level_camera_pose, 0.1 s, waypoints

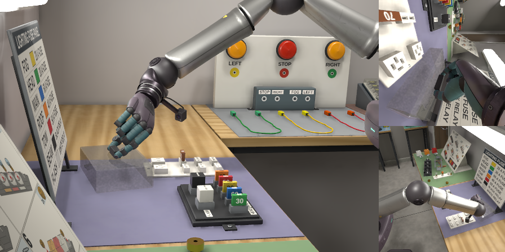R -149 320 1096, -68 68 -28, 37 -1 -93, 28, tips 15 17 124, 15 77 126, 6 43 74, -10 40 67, -21 39 59. Camera 1231, 1 23 97, 100 -3 0
R463580524432568472537499407028t500500500i500500500m500500500r500500500l500500500

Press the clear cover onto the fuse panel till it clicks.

R463580524432568472537499407012t500507499i501490499m500500498r500500498l500500498
